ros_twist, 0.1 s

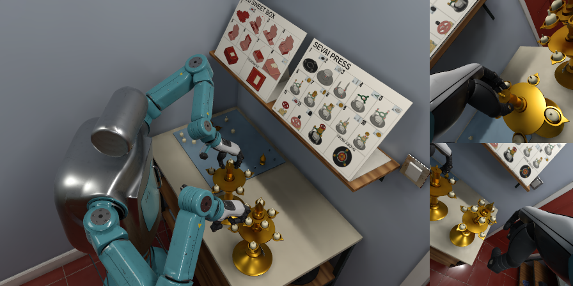R 428 -202 418, 0 0 -100, 90 44 0, 31, tips 16 15 107, 16 78 107, 6 43 74. L 422 137 300, 1 0 -100, -98 -20 -1, 33, tips 15 -23 124, 24 -71 126, 6 -71 125. Base. Camera 420 -787 1347, -4 70 -71, 100 5 -1

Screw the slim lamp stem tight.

right_twist: {linear: {x: 0.000, y: 0.000, z: 0.000}, angular: {x: 0.00, y: 0.00, z: 0.00}}
right_gripper: {position: 0.030}
right_thumb: {thumb_x: 0.000, thumb_y: 0.000, thumb_z: 0.000}
right_index: {index_x: 0.000, index_y: 0.000, index_z: 0.000}
right_middle: {middle_x: 0.000, middle_y: 0.000, middle_z: 0.000}
left_twist: {linear: {x: -0.001, y: -0.003, z: -0.001}, angular: {x: -0.03, y: 0.07, z: -0.06}}
left_gripper: {position: 0.027}
left_thumb: {thumb_x: -0.001, thumb_y: -0.042, thumb_z: 0.000}
left_index: {index_x: 0.000, index_y: 0.049, index_z: 0.000}
left_middle: {middle_x: 0.000, middle_y: 0.037, middle_z: 0.001}
cmd_vel: {linear: {x: 0.000, y: 0.000}, angular: {z: 0.00}}
